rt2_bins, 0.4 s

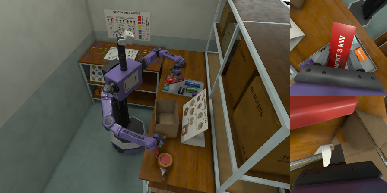R 631 -218 81, 12 80 -59, -91 33 25, 0. L 379 373 156, 3 -29 -96, -89 44 -16, 55. Base. Camera 927 -859 1276, -42 56 -72, 81 59 -1

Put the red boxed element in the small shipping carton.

0 128 128 128 128 128 128 255 140 91 154 126 113 75 123 128 128 128
